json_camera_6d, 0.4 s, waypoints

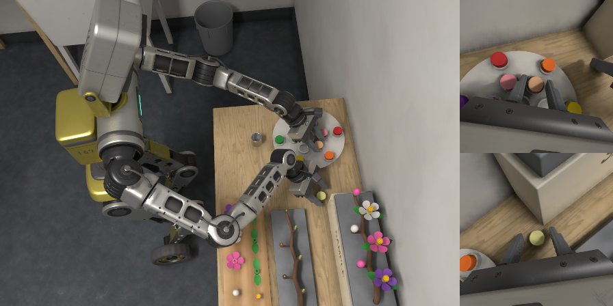R 297 136 1297, 66 56 50, -42 83 -38, 53. L 305 -33 1373, 64 60 48, -49 80 -35, 39. Base. Camera 2066, -8 -45 -89
{"right": {"position": [0.297, 0.136, 1.297], "rotation": [0.625, -0.043, -0.779, -0.417, 0.825, -0.380], "gripper": 0.053}, "left": {"position": [0.305, -0.033, 1.373], "rotation": [0.594, 0.009, -0.805, -0.490, 0.797, -0.353], "gripper": 0.039}, "base": [0.000, 0.000, 0.000]}

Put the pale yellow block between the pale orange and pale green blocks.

{"right": {"position": [0.297, 0.135, 1.296], "rotation": [0.625, -0.044, -0.779, -0.416, 0.826, -0.380], "gripper": 0.025}, "left": {"position": [0.305, -0.034, 1.373], "rotation": [0.593, 0.008, -0.805, -0.490, 0.797, -0.353], "gripper": 0.039}, "base": [0.000, 0.000, 0.000]}
